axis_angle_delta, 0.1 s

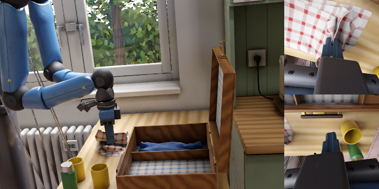R 326 -268 147, 0 0 -100, -3 -100 0, 0. L 321 -21 70, -1 0 -100, 0 -100 0, 3. Base. Camera 371 -1479 659, 7 96 -28, 99 -10 -10

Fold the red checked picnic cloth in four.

right position: 0.0 0.0 0.0
left position: 0.0 0.0 0.0; gripper: 0.0
base: 0.0 0.0 0.0
